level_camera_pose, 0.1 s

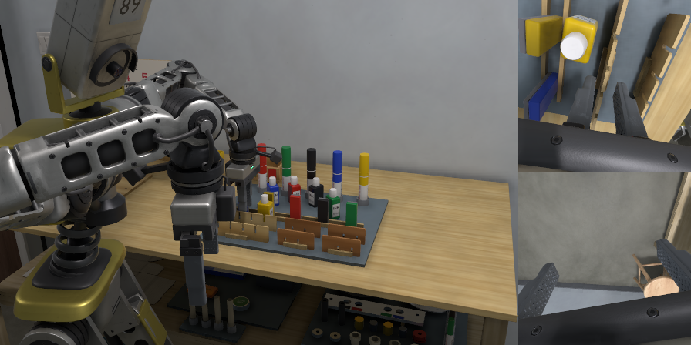R -86 397 629, 0 100 0, 6 0 100, 110. L -59 628 1298, 0 100 0, -36 0 -93, 22. Base. Camera 1524, -1 38 92, 100 4 0
R478599407500600500506500600110 L485657574500600500464500407022 B500500500

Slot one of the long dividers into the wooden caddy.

L485661574
